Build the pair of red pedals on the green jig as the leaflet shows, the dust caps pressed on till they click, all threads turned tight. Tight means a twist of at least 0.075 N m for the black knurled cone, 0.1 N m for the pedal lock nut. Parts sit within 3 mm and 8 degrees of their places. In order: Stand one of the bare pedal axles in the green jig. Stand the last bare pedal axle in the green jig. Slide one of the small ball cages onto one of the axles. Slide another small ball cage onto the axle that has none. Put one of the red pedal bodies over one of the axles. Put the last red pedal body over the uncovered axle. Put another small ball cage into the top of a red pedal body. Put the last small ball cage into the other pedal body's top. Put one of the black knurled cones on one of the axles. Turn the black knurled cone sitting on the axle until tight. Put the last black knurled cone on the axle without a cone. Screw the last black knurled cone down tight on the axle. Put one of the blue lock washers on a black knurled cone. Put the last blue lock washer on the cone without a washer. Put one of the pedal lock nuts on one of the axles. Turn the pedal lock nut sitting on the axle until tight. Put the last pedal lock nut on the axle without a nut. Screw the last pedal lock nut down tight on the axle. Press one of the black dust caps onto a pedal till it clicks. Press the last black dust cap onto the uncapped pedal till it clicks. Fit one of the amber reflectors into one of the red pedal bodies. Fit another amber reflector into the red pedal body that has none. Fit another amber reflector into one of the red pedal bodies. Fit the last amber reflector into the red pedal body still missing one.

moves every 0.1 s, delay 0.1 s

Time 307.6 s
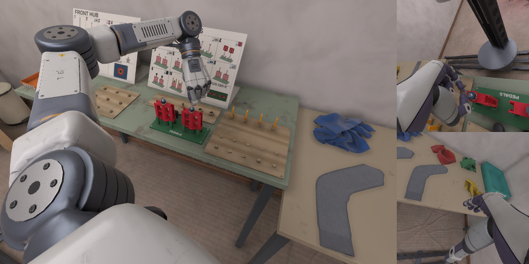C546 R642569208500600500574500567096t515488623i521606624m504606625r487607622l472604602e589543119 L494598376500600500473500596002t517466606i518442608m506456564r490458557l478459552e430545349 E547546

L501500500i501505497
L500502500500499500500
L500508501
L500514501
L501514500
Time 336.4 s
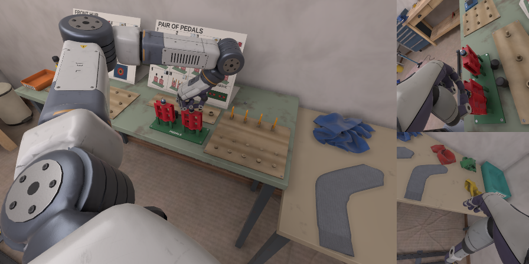C546 R642570208500600500574500567096t515488623i521606624m504606625r487607622l472604602e589543119 L493605376500600500599500490002t518466606i519442608m506456571r490460564l479461557e442542353 E547546

L499501501500529500500t504470477i506528476m500500497r500500497l501499497
L499501501500547500500i507529476m500500497
L498501501500554500500i507529475m500500497r500500497
L499502501500555500500t504471476m500500497r500500497l500500498
L499502501500556500500
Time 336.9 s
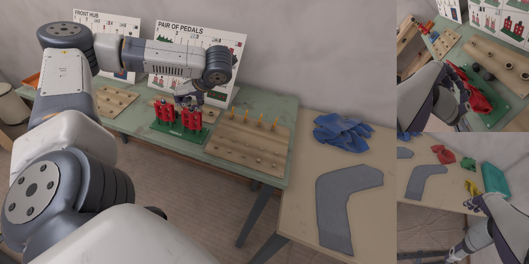C546 R642570208500600500574500567096t515488623i521606624m504606625r487607622l472604602e589543120 L493604376500600500564500423001t519464606i518441608m506456567r490460560l479460554e427545348 E547546

L500502501500557500500m500500497r500499497l500500498
L500502501500556500500
L500503502500555500500e456526464
L500503502500555500500m500499498r500499499l500499499
L500503501500553499500
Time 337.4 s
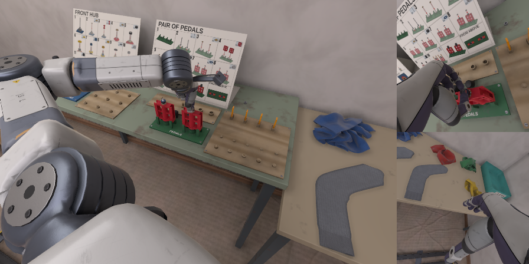C546 R642569208500600500574500567096t515488623i521606624m504606625r487607622l472604602e590543120 L493604377499600499469499405001t519464606i518441608m506456564r490459557l479460552e405556333 E547546

L500503501500550499500e481506479
L500503501500547499500r499499499l500499499
L501503501500545499500
L501503501500544499500
L501503501500545500500
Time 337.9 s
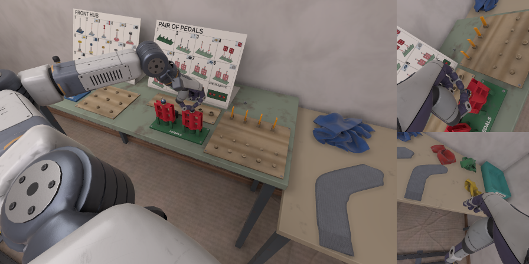C546 R642570208500600500574500567096t515488623i521606624m504606625r487607622l472604602e589543120 L494605377500600501405500469001t519464606i518441608m506455563r490458556l478458551e401558328 E547546

L501503501500546500500
L501503501499548500500
L501503500499551500500
L501503499499554500500
L501503499499556500500
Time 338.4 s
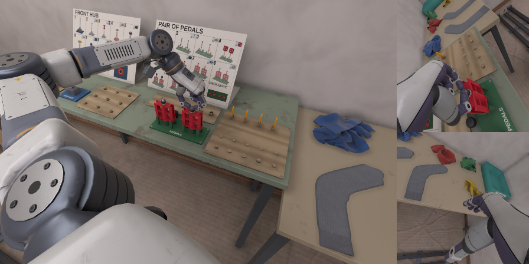C546 R642569208500600500574500567096t515488623i521606624m504606625r487607622l472604602e589543120 L494605377500600501418500557001t519464606i518441608m506455563r490458556l478458551e413552339 E547546

L501503499499557501500e547484529
L500502499499556501500
L500502500500556501500e544486520
L500503499500556501500
L499502499500556501500e538488513
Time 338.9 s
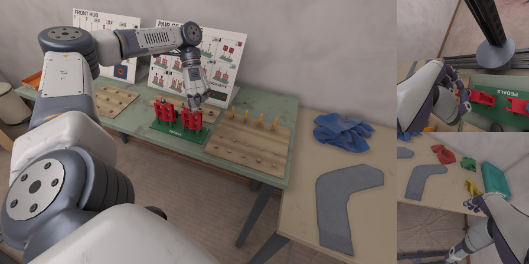C546 R642569208500600500574500567096t515488623i521606624m504606625r487607622l472604602e589543120 L494604376501600501505499600001t519464606i518441608m506455563r490458556l478458551e435545351 E547546

L499502499499556501500
L499502500499555501500t503472477i508530474r500499500
L499502500500540501500e516495504
L499502500500523501500t502476483i506526480
L499502500500509501500t500490494i502512494
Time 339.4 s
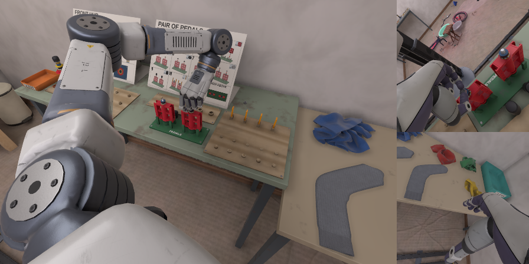C546 R642569208500600500574500567096t515488623i521606624m504606625r487607622l472604602e589543120 L494604376501600500567499574001t519464606i518441608m506455563r490457556l478458551e445541354 E547546

L500502500500503501500t500501500i500499500r500501500
Lt500503500i500497500
Lt500505500i499494500
Lt499508502i499492500m500501505r500501504l500501501
Lt499506500i499496500m500502507l501502505
